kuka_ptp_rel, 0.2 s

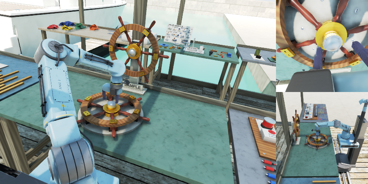R joints -53 55 -69 103 36 78 125, 558 91 100, 0 0 -100, 7 100 0, 72. Torso joints 526. Base. Camera -251 -288 651, 84 26 -48, 34 -94 8

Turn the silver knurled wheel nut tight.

PTP_REL {A1 -2.58, A2 -4.84, A3 -3.30, A4 -0.40, A5 -6.66, A6 3.67, A7 1.57}
